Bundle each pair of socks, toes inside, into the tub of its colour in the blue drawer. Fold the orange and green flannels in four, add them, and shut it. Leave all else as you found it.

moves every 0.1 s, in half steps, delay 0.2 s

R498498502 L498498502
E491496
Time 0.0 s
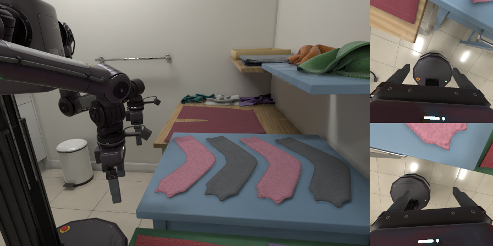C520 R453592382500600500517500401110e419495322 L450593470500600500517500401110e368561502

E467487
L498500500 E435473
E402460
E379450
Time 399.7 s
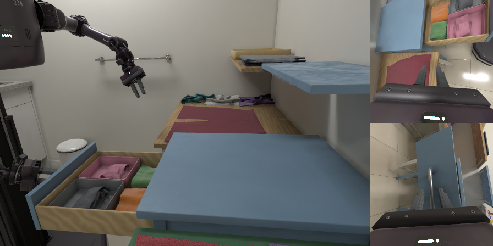C520 R383615434588534532538408495036e323535363 L448555513539579452414550511024e358471577

hold
hold
hold
R498498498
hold
hold
R498500498500500500493
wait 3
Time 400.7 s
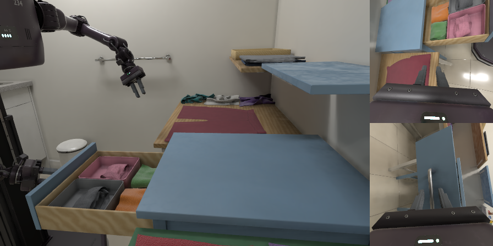C520 R383615434588534532538408495036e323535363 L448555513539579452414550511024e358471577

R498498498500500500493
hold
R498500498500500500493
hold
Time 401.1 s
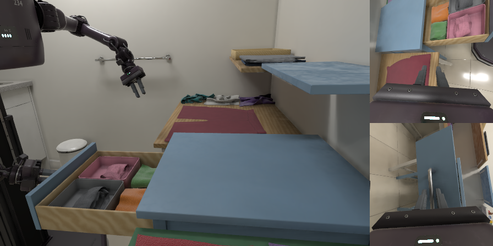C520 R383615434588535532538408495022e323535363 L448555513539579452414550511024e358471577

R500500500500500498494
hold
R498500500500500500497
hold
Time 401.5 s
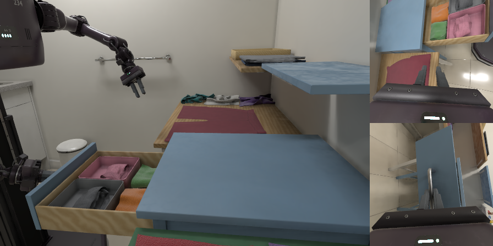C520 R383615434588534532537407495010e323535363 L447555513539579452414550511024e358471577

R498500500502500500497
R498500500502500500497
R498500500500500502497
R498500500500500502497
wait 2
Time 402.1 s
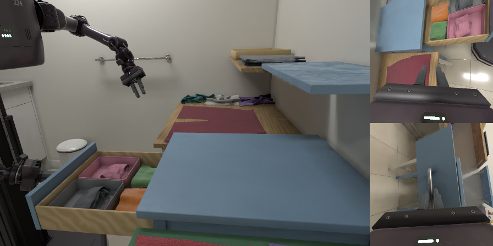C520 R383615434588535532538408495010e323535363 L448555513539579452414550511024e358471577

R498500500502500500497
R498500500502500500497
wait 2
R506500498500500500497
R518500497500500500497
R538500494
R552500493
R560500491
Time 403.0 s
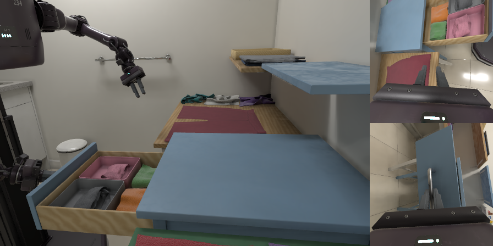C520 R385615433588535532538408495010e324535363 L447555513539579452414550511024e358471577

R562500491e536504492
R562500491
R560500491
R560500491
